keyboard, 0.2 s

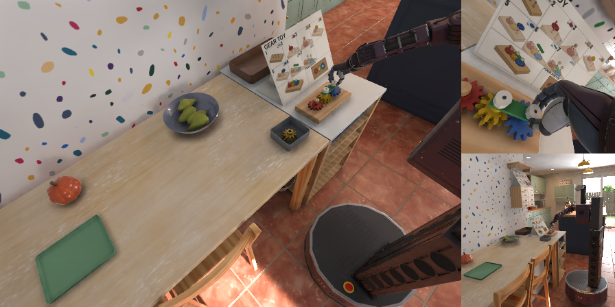R 407 710 884, 0 100 -1, -44 1 90, 19, tips 11 24 104, 19 57 105, 5 55 105, -8 35 48, -18 34 44. Base. Camera 809, -9 81 59, 99 11 0

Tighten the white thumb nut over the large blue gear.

> s1 e23 x15 thumb 0 -2 1 index 1 1 0 middle 0 1 1 little 0 1 -1
